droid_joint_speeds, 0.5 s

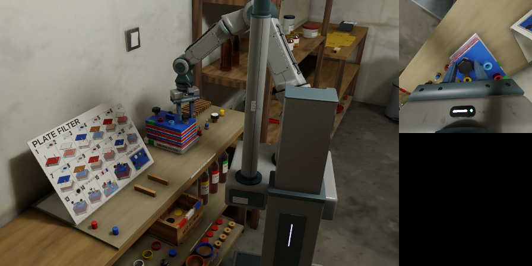R joints -47 30 27 106 -18 48 -132, 238 452 161, 0 -1 -100, -59 81 -1, 40. Torso joints 528. Base. Camera -1087 77 833, 85 20 -48, 23 -97 0

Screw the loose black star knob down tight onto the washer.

[-0.10, -0.02, -0.13, 0.00, 0.09, -0.01, 0.45, 0.76, 0.000, 0.000, 0.000, 0.000]
